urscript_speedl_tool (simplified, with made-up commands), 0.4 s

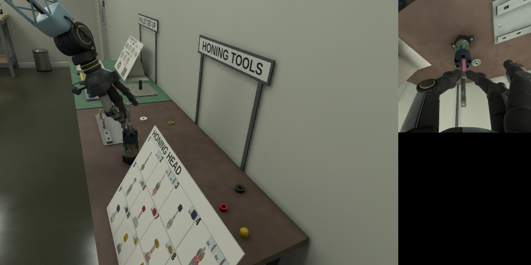R -245 387 790, 43 90 7, -4 -5 100, 6, tips 0 -18 175, 30 94 176, 0 12 177, -30 94 177. Camera 580, 4 48 88, 100 -9 0

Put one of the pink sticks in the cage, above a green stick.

speedl(in_tool([0.005, -0.001, 0.020, 0.00, 0.00, 0.00]), a=5)
rq_move(255)
set_thumb([0.000, 0.000, 0.000])
set_index([0.000, 0.000, 0.000])
set_middle([0.000, 0.000, 0.000])
set_ring([0.000, 0.000, 0.000])
